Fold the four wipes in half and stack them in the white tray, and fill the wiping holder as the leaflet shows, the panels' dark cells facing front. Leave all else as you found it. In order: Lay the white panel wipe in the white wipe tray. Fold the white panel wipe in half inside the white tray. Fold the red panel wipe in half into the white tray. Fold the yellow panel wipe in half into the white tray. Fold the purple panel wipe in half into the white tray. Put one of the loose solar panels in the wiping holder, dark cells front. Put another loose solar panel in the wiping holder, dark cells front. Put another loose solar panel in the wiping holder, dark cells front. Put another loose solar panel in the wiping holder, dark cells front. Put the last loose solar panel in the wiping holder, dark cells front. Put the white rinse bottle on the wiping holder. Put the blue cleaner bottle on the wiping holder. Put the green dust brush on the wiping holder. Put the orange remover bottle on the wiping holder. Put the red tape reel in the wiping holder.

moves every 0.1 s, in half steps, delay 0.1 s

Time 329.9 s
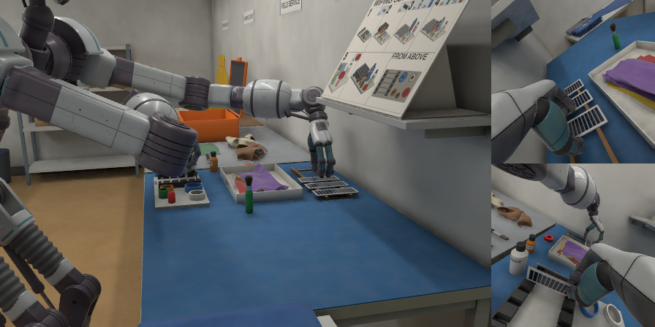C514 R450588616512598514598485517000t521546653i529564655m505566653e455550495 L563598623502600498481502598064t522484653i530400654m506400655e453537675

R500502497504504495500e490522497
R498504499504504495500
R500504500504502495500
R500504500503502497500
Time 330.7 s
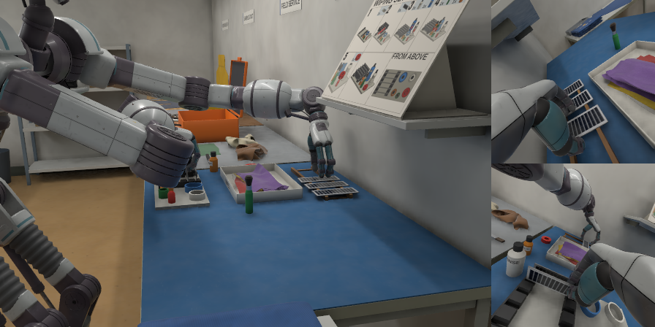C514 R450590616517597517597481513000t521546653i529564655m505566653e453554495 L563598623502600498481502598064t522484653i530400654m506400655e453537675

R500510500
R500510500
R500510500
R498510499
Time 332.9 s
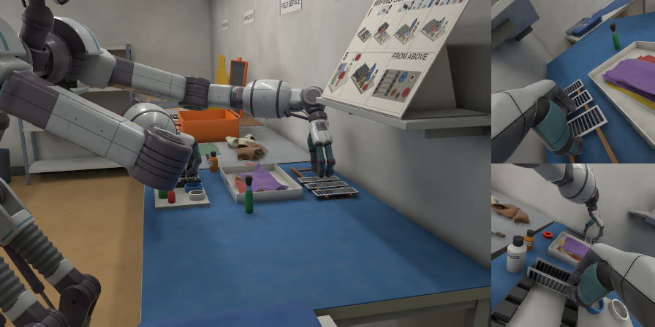C514 R451594616512598516598486513002t521542652i529564655m506565653e452556494 L563598623502600498481502598064t522484653i530400654m506400655e453537675

Rt501494499m500501501
Rt498491500
Rt498494501
Rt498497501m500501500
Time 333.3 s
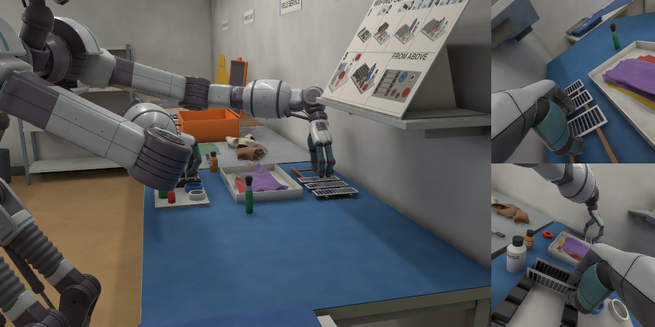C514 R451594616511598516598486513009t521534652i529564655m506564653e452556494 L563598623502600498481502598064t522484653i530400654m506400655e453537675

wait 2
R502500501
R502498501
R502492501
R500486500
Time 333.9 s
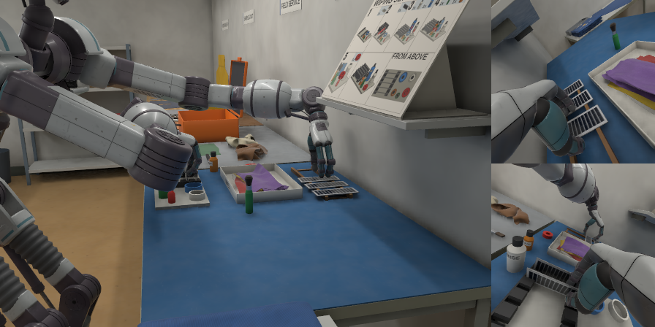C514 R451594616511598516598487513010t520534653i529564655m506564652e452556494 L563598623502600498481502598064t522484653i530400654m506400655e453537675

R500482500
R500478500
R500472500t500499500e508484506
R500470500
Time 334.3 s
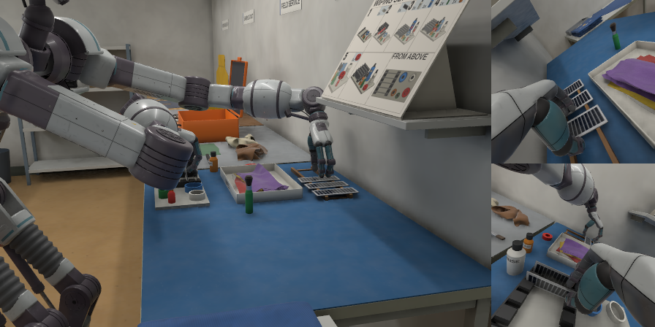C514 R451590616511598516598487513010t520534653i529564655m506565653e453554495 L563598623502600498481502598064t522484653i530400654m506400655e453537675

R500474500
R500482500
R500490500
hold
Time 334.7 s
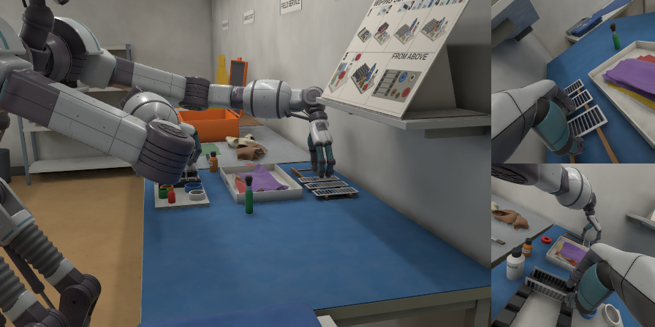C514 R451585616511598516598487513011t520533653i529564655m506565653e454552495 L563598623502600498481502598064t522484653i530400654m506400655e453537675

hold
L500504500500502500500
L499508502
L499514504500504500500
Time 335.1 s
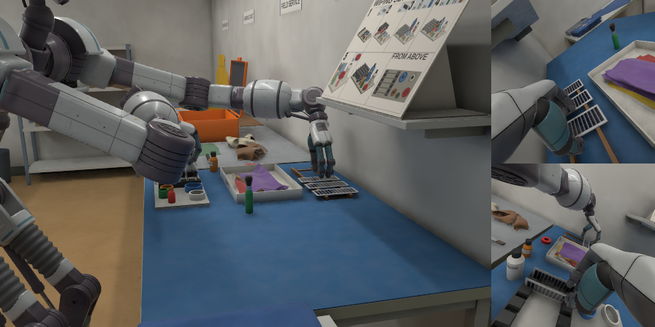C514 R451585616511598516598487513011t520533653i529564655m506565653e454552495 L563599623502600498482502598064t522484653i530400654m506400655e453537675

L499516507500504500500
L499516504500504500500
L499514502
L499510502
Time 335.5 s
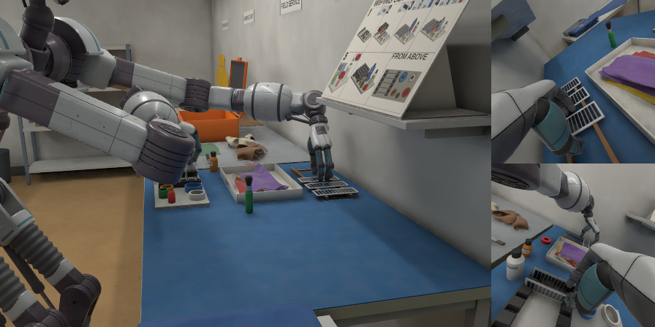C514 R451585616511598516598487513011t520533653i529564655m506565653e454552495 L563602624502600498485502599064t522484653i530400654m506400655e454538674

L500506503
L500504503
L500506503
L499506504
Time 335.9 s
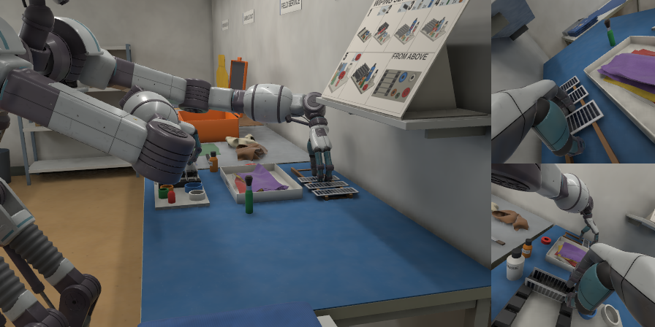C514 R451585616511598516598487513011t520533653i529564655m506565653e454552495 L563603624502600498485502599064t522484653i530400654m506400655e454539674

L499504504
L498502506
L499502507
L501504506
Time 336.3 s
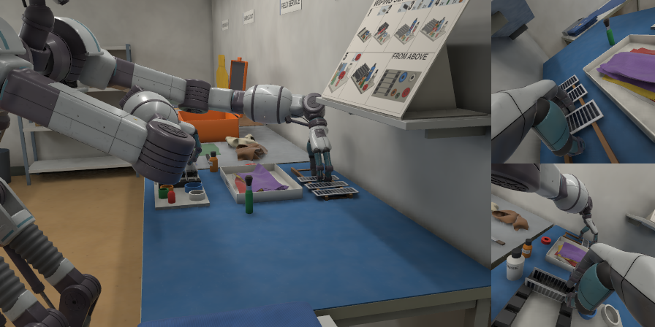C514 R451585616511598516598487513011t520533653i529564655m506565653e454552495 L562604626502600498485502599064t522484653i530400654m506400655e453539674

L500506503
L499506502
hold
hold
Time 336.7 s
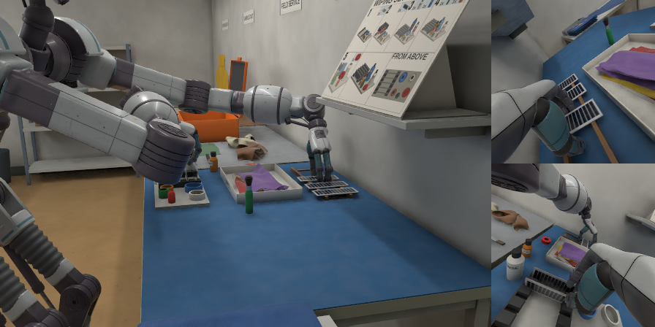C514 R451585616511598516598487513011t520533653i529564655m506565653e454552495 L562605626502600498485502599064t522484653i530400654m506400655e453540674

hold
Lt500495500i500503500m500504500
Lt500493500i500507500m500507500
Li500505500m500505500
Lt500496500i500505500m500506500
Lt500497500i500505500m500505500
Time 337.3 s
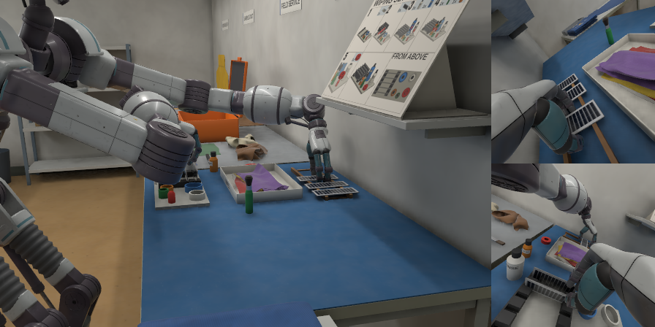C514 R451585616511598516598487513011t520533653i529564655m506565653e454552495 L562605626502600498485502599052t522478653i530406654m506406655e453540674

Lt500497500
Lt500498500i500501500m500500499
Lt500494499i500501500m500500499
hold
Lt500493499i500503500m500503500
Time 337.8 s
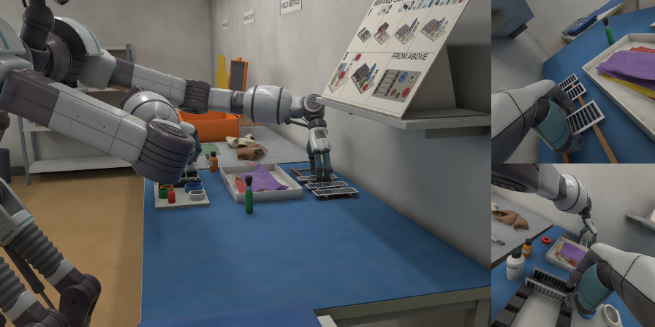C514 R451585616511598516598487513011t520533653i529564655m506565653e454552495 L562605626502600498485502599049t522477653i530408655m506407654e453540674

Li500504499
hold
hold
hold
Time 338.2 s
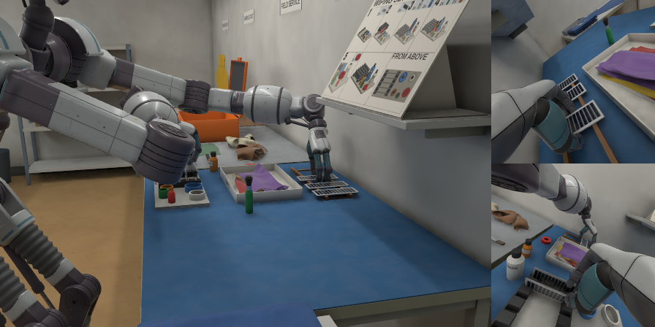C514 R451585616511598516598487513011t520533653i529564655m506565653e454552495 L562605626502600498485502599048t522476653i530408654m506408655e453540674

L500496500
L500492500
L500490500
L500490500
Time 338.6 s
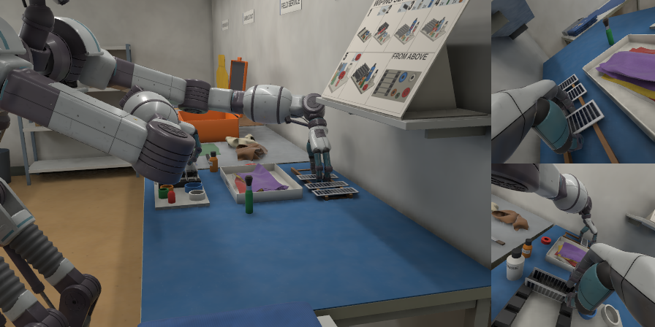C514 R451585616511598516598487513011t520533653i529564655m506565653e454552495 L562604626502600498485502599048t522476653i530408654m506408655e453539674

L500492500
L500492500
hold
L502496501
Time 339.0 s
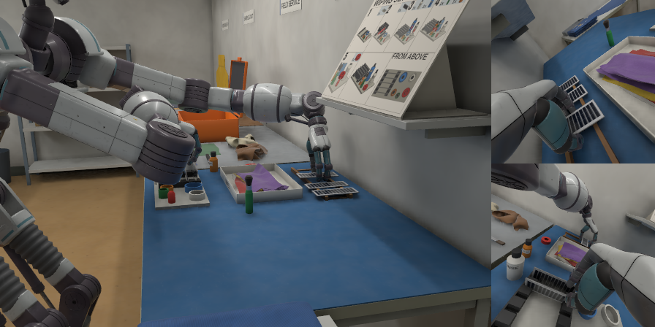C514 R451585616511598516598487513011t520533653i529564655m506565653e454552495 L562602626502600498485502599048t522476653i530408654m506408655e453539675

hold
hold
hold
R501496498t502506501i500515501m500512502 L497494500
R501492496t502503501i500512499m500515502 L493488502
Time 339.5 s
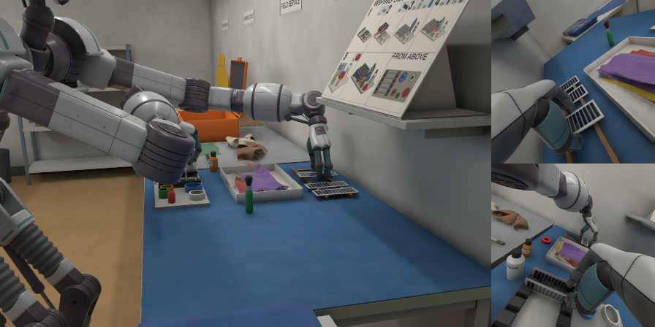C514 R451585616511598516598487513012t520533653i529564655m506566653e454552495 L562602626502600498485502599048t522476653i530408654m506408655e453539675

R501486493t501500500i500516500m500514501 L489478504
R502484488i500508499 L485474503e491484521
R509482489503504503500 L482472501
R517482488505510507500 L480472499497502500500
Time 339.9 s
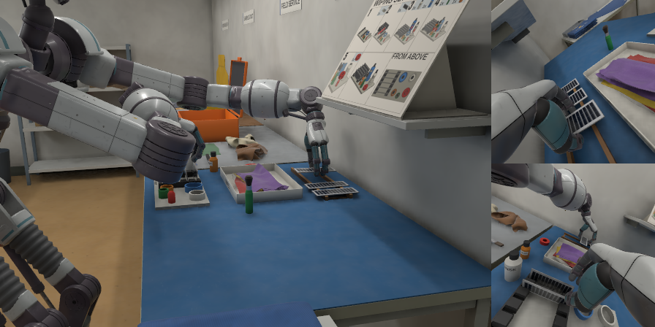C514 R452581614511598517598487512027t521534653i529581654m506582654e454551493 L559596627502600498485502599048t522476653i530408654m506408655e450536679

R524480489508514512500e497508485 L478474498494502498500
R532480490513518516500e494512482 L480474496493500497500
R536480491516520515500 L477474497491500498500
R534480489516520515500 L475474493491502498500
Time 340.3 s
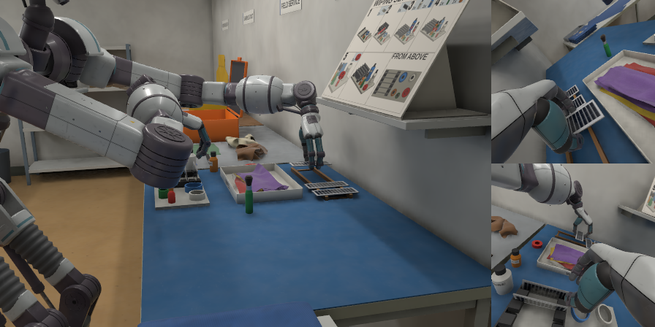C514 R458577612503597524600497499027t521534653i529582654m506582654e452554490 L555591626504600494486507599048t522476653i530408654m506408655e446535685

R534480489513520516500 L477476494493502497500
R534480489513520516500e492512491 L477476494493502497500
R534480489514522514500e501494486 L477474497493500497500
R534482489516522515500e509476479 L475476495491500498500
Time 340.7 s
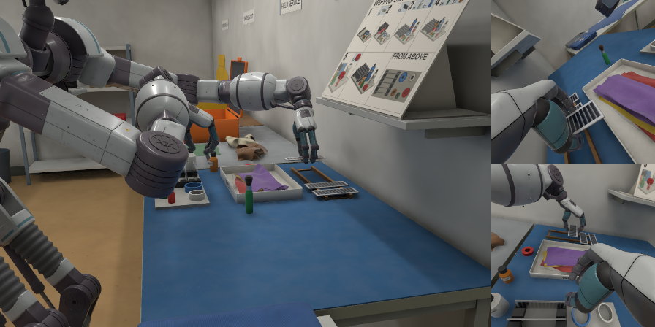C514 R464573610497594533599508487027t521534653i529582654m506582654e451557488 L550586625506599489487511598048t522476653i530408654m506408655e442535689

R534480489515520517500e513468474 L477474494491500498500
R536480488513520516500e513464474 L477474494493502497500
R533480488513520516500e513464474 L477476497493502497500
R533480488516520515500e510466475 L477476494493502497500
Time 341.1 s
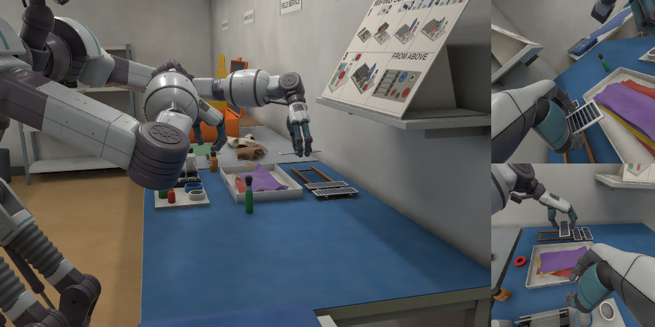C514 R471569608492589544594522473027t521534653i529582654m506582654e453551483 L546581623509598484488517598048t522476653i530408654m506408655e437533694

R534482489515520517500e504486480 L477474494493500497500
R534480489515520517500e497500487 L477474494493500497500
R532480490515520517500e500494484 L477476494491502498500
R533482488514522514500e504480480 L478476495491502498500
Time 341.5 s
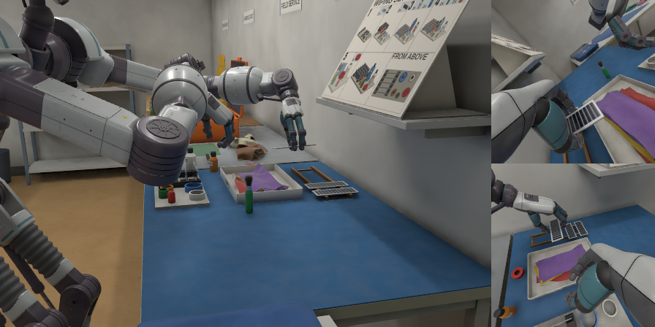C514 R478564606488582557584538462027t521534653i529582654m506582654e454547478 L540574622512597478489523597048t522476653i530408654m506408655e431532699

R534486489514522514500e501490483 L477478494493502497500
R534490489515520517500e494508488 L475482495493500497500
R532496490515520517500 L474488494491500495500
R533500488515522517500 L475490495491502495500
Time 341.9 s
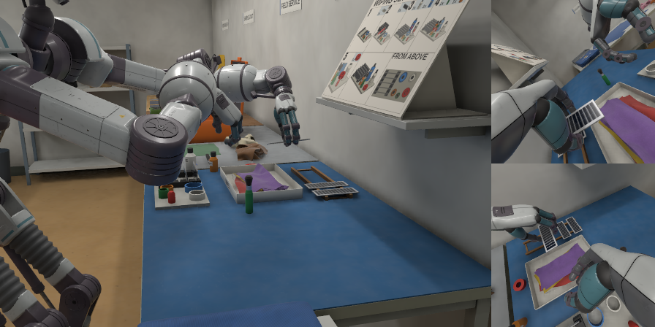C514 R485561605489575565574550455027t521534653i529582654m506582654e454546476 L536571620514596474490528596048t522476653i530408654m506408655e427531702

R533502488516522515500 L477492494491502498500
R534502489516522515500 L477492494491502498500
R534502489515522517500 L477492494493500497500
R534502489516522518500 L475492495493500497500
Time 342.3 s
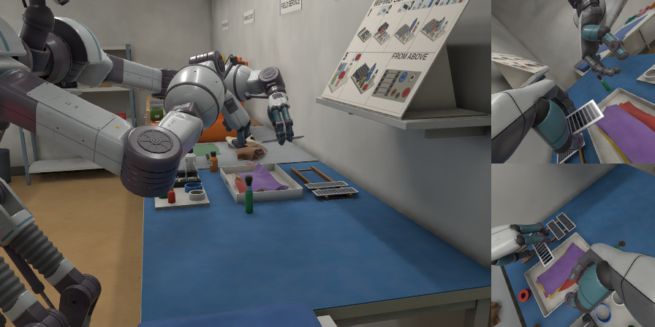C514 R493561602492564576557566451027t521534653i529582654m506582654e450553475 L530568619517593468492534594048t522476653i530408654m506408655e421530706

R532502490516522515500 L474494494493502497500
R532504490516522515500e488518496 L477492494491502495500
R533502488515522517500 L475492493493502497500
R534502489515522517500 L477492494493500497500
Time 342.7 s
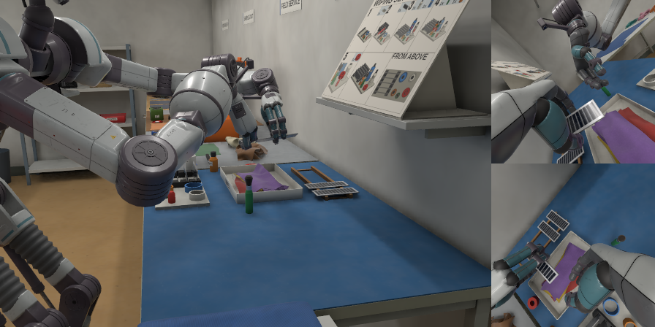C514 R500561600497554584540577451027t521534653i529582654m506582654e448557474 L525567617519591463494539592048t522476653i530408654m506408655e416528709

R532502490515522517500 L475494495493500497500e477486515
R530502491516520515500 L477492494493502497500e479486514
R525500492513516513500 L481492495493502497500
R518502494508512509500 L485496496
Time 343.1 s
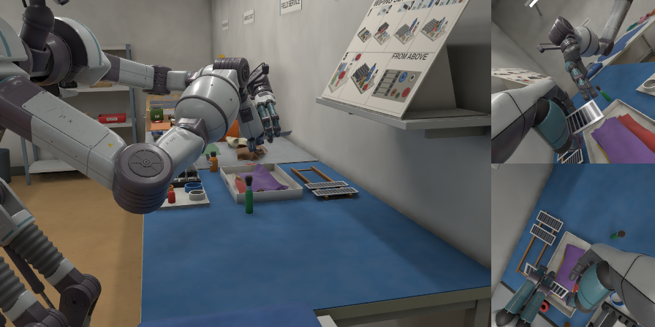C514 R506561599504545589524586455027t521534653i529582654m506582654e445562475 L520565616522588458495544590048t522476653i530408654m506408655e411526712

R510500498505508504500 L493500499497500500500
R504500501 L497500500
R500500500500500500500
hold
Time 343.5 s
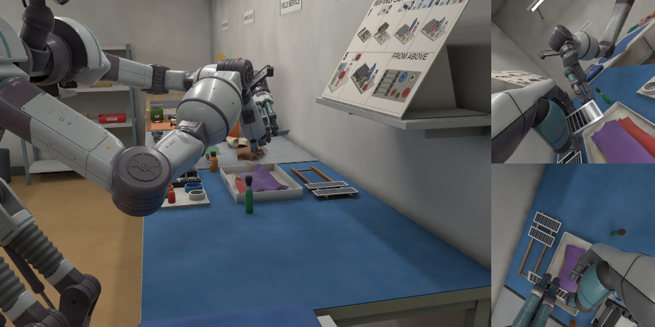C514 R508561598506543590521588457027t521534653i529582654m506582654e445563475 L519565616522588457495545589048t522476653i530408654m506408655e410525713

R500500500
R502502504
R500504510500502503500
R500506516502502504500
R501508518502502504500
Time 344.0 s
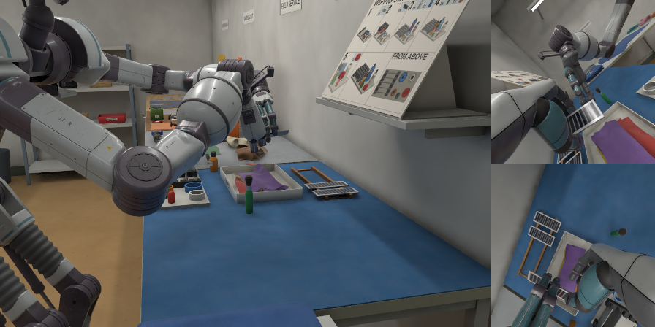C514 R508562600506543590520588456027t521534653i529582654m506582654e445563477 L519565616522588457495545589048t522476653i530408654m506408655e410525713

R502508520
R501508518500500503500
R500508516
R500508516
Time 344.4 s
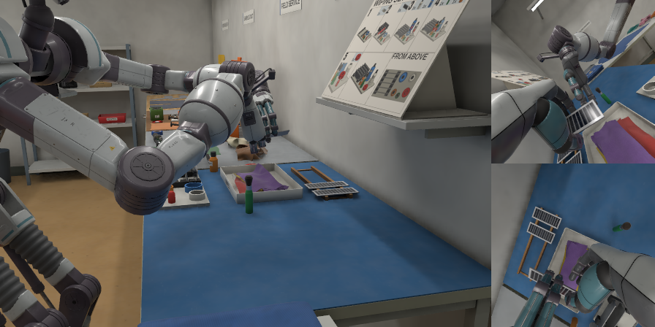C514 R508563604505543590517589457027t521534653i529582654m506582654e445564480 L519565616522588457495545589048t522476653i530408654m506408655e410525713

R500506516
R500506513
R500504510
R499504507
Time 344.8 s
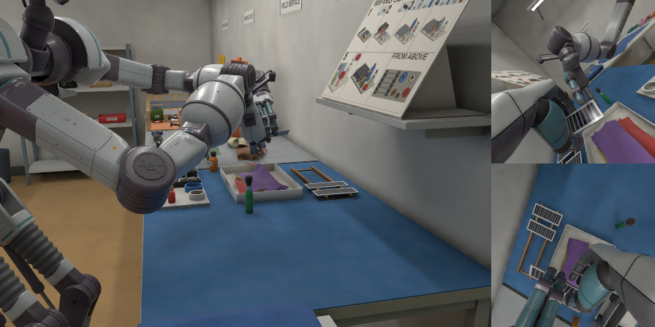C514 R508565606505543590517589457027t521534653i529582654m506582654e446564482 L519565616522588457495545589048t522476653i530408654m506408655e410525713

hold
hold
hold
R502500501t500504500i500498500m500497500
Rt500505500i500497500m500495500
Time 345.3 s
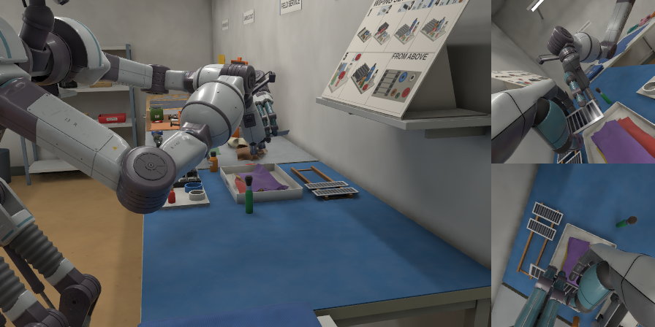C514 R508565607505543590517589457027t521534653i529582654m506582654e446564483 L519565616522588457495545589048t522476653i530408654m506408655e410525713

Rt500505500i500497500m500495500
Rt500504500i500496500m500495500
Rt500504500m500495500
Ri500496500m500495500
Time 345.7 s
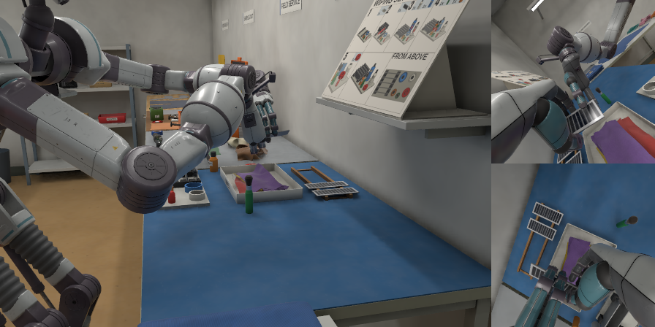C514 R508565607505543590517589457016t521540653i529577654m506576654e446564483 L519565616522588457495545589048t522476653i530408654m506408655e410525713

Rt500504500i500496500m500495500
Rt500504500i500496500m500495500
Rt500504500i500496500m500495500
Rt500504500i500496500m500495500
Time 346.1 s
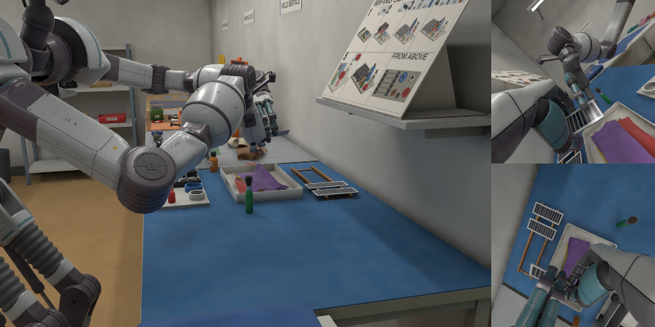C514 R508565607505543590517589457005t522545653i529572654m506569655e446564483 L519565616522588457495545589048t522476653i530408654m506408655e410525713

Rt500504500i500496500m500496500
Rt500499500i500496500m500500499
Ri500496500m500500499
Rt500504499i500499500m500497499
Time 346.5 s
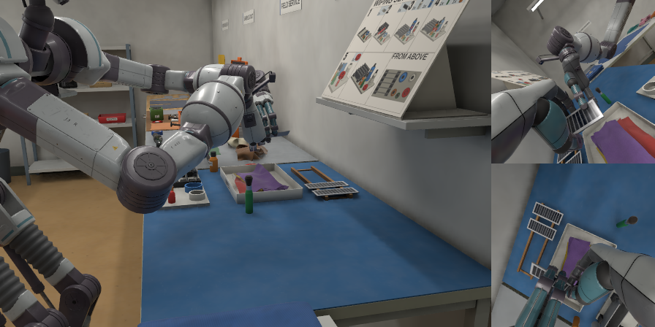C514 R508565607505543590517589457001t522546654i529568655m506567655e446564483 L519565616522588457495545589048t522476653i530408654m506408655e410525713

Rt501512497i500496498m500495499
Rt501518494i500492496m501493497
Rt502519494i500491496m501493497
Lt501494500m500504499
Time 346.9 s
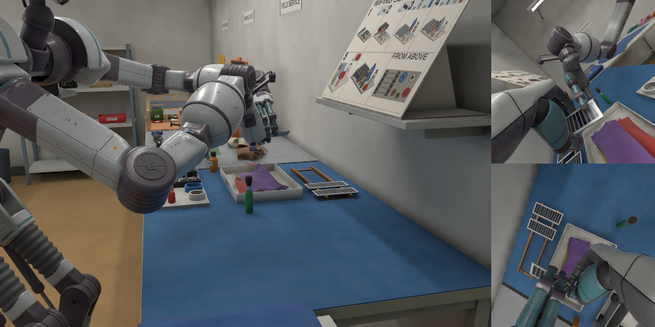C514 R508565607505543590517589457000t522548653i530567654m506566655e446564483 L519565616522588457495545589048t522476653i530408654m506408655e410525712

hold
Rt501517494
Rm500492496
Lt501497499i500502500m500502499
Lt499500500i500501500m501500500
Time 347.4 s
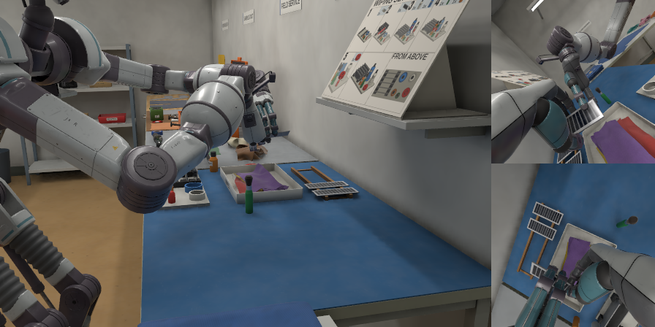C514 R508565607505543590517589457000t522548653i530567654m506566655e446564483 L519565616522588457495545589048t522477654i530408654m506408655e410525712

Lt500501500i500499500m500499500
Lm500499500
Lt500501500i500499500m500499500
Li500498500m500498500
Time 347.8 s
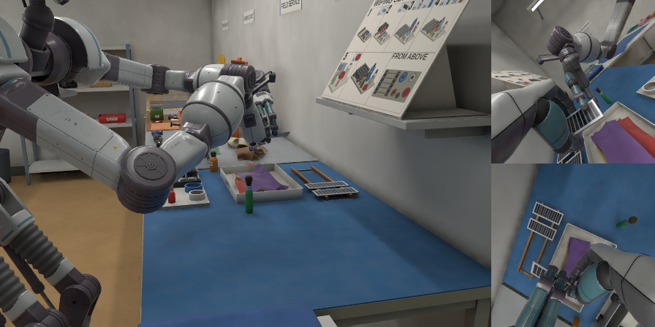C514 R508565607505543590517589457000t522548653i530567654m505566655e446564483 L519565616522588457495545589051t522478654i530407654m506407655e410525712

Lt500505500i500495500m500495500
Lt500506500i500493500m500493500
Li500495500
Li500498500
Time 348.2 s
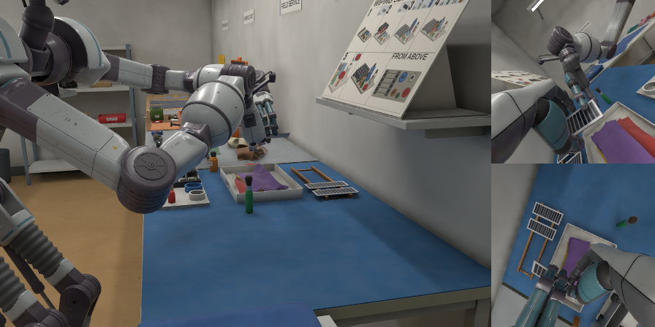C514 R508565607505543590517589457000t522549653i530567654m505565655e446564483 L519565616522588457495545589062t522483654i530401654m506401655e410525713

hold
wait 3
R498498499 L500492503
R500498497 L499484507
L499474514
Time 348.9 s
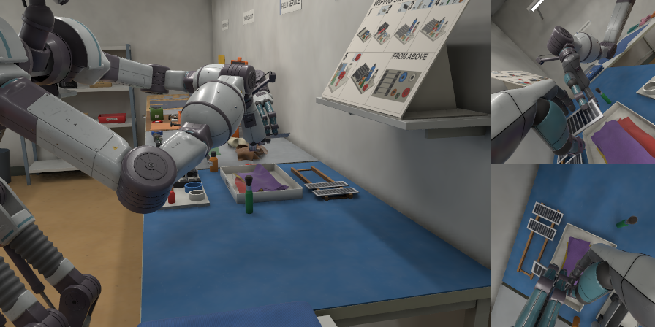C514 R508565607505543590517589457000t522549653i530567654m505565655e446564483 L519564616522588457495545589065t522484654i530400654m506399655e410525713

R498498496 L499468517
R491498498495496496500 L503472515
R483498499493490492500 L507482511502500501500
R475496503490486487500e510482488 L514496509505500504500
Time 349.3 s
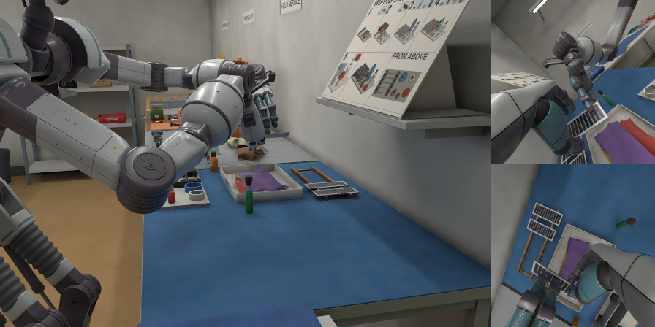C514 R507565607504544590520587456000t522549653i530567654m505565655e446563482 L520558619522588457495545589065t522484654i530400654m506399655e409523713

R469496503487482484500 L519504505507498503500
R465494505484478482500 L522508505507498503500
R462494505484478482500 L519508505507498503500
R461494507485478483500 L519508505507498503500
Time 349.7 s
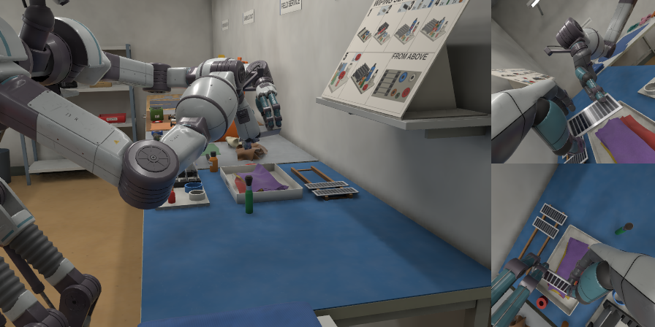C514 R500564607498553585536580451000t522549653i530567654m505565655e448559480 L523559621520590461493541591065t522484654i530400654m506399655e413525711

R461494507484478485500 L520508504507498503500
R462494505484478485500 L520508504509498505500
R461494507485478483500 L522508505509498505500e523500488
R462496505485478483500 L522508505507500503500e523500488
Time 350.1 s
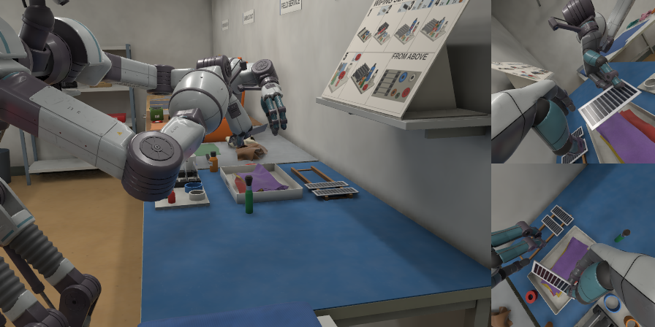C514 R493563608493562578551570450000t522549653i530567654m505565654e450555480 L527561622518592466491536593065t522484654i530400654m506399655e417526709

R461496507484478482500 L520508504507498503500
R461496507484478482500e514468501 L520508504507498503500
R461494507485478483500t501516494m501492496e516466503 L520508504507498503500
R461494507485478483500 L521508506507498503500
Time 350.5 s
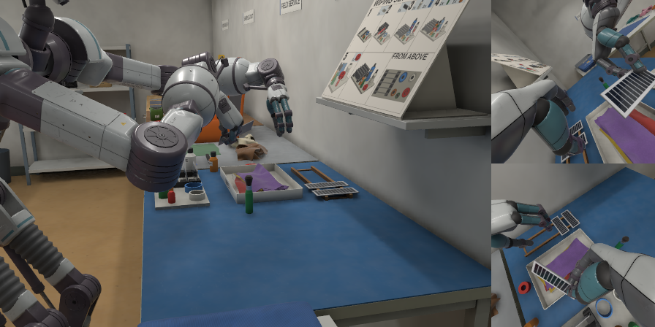C514 R483563609490572568569554453000t522549653i530567654m505565654e454548480 L532563623515595472489530595065t522484654i530400654m506399655e423527706

R461498507484478485500 L519510505507498503500
R462498508485478483500 L520506504507498503500
R461506507485478483500 L520512504507498503500
R461512504485478483500 L519514505507498503500
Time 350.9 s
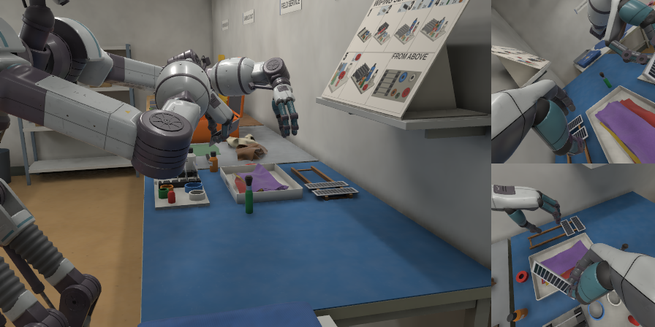C514 R475563611489581558583540460000t522548653i530567654m505565654e456543482 L536565624512596477487525596065t522484654i530400654m506399655e427528703

R459516506484478485500e510474510 L517514504507500503500
R461518507484480482500e511474512 L517516504507500503500
R460518509484478482500e510476513 L517516504506498502500
R458522507485478483500e509480515 L519518502507498503500
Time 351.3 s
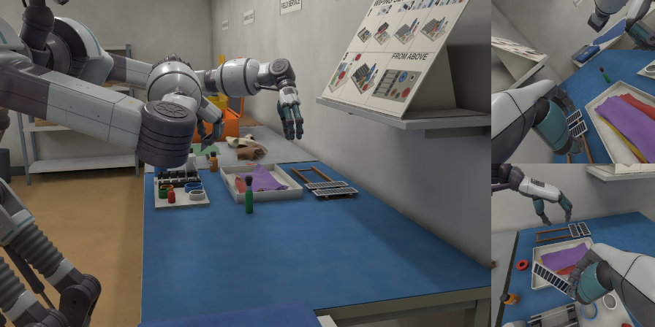C514 R468566611492587548591526468000t522548653i530567654m505565654e458539483 L539567625510598481486520597065t522484654i530400654m506399655e430529700

R459518506485478483500 L519514505507498503500
R459520506484478485500 L517516504507498503500
R459520506484480485500 L519514505506498502500
R460520509485480483500 L520516504506498502500
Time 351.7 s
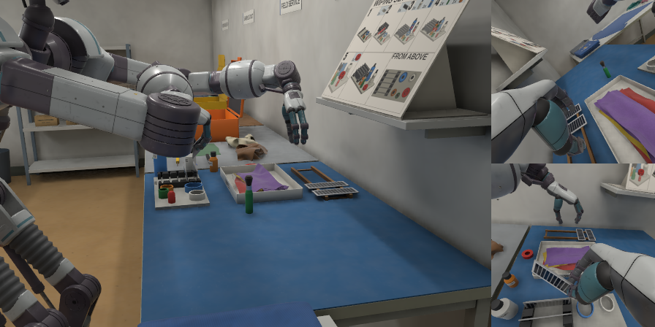C514 R459570612496593536598511482000t522548653i530567654m505565654e460535487 L543571626507599486484515598065t522484654i530400654m506399655e434530697

R458520507485478483500e509474528 L519516505507498503500
R459520506485478483500e509474528 L516516503507500503500
R459520506485478483500e502498530 L517516504509500502500
R458522507485478483500e495524532 L519516502507498503500
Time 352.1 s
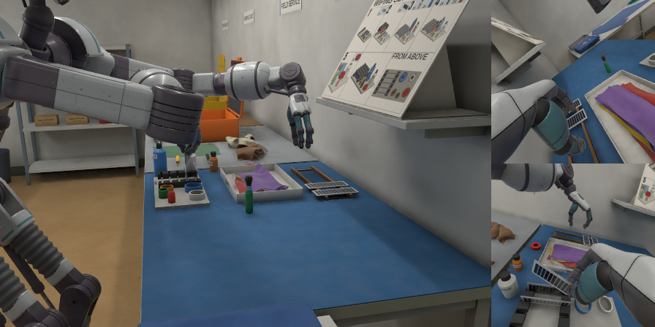C514 R451575613504597526600497497000t522548653i530567654m505565654e462530493 L547575628505599490483510598065t522484654i530400654m506399655e438530694

R458520507485478483500e491532534 L519514502507498503500
R468520505487484487500e491532524 L516514505506498502500
R479522504490488490500e492528517 L513510503504498501500
R490526502m501491495e491532505 L509508502504500501500
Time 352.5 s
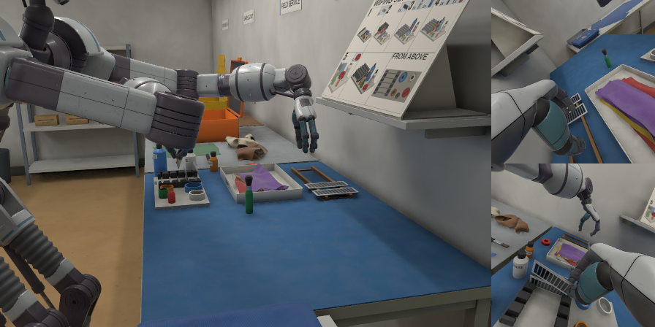C514 R443580614513598516598485513000t522548653i530567654m505565654e460537499 L551578629502600496482505598065t522484654i530400654m506399655e443531689

R500526503e488538496 L507504501
R506526502e485540490 L507502501502500501500
R507524501e485538490 L504504501502498501500
R503522500e486536491 L504504501
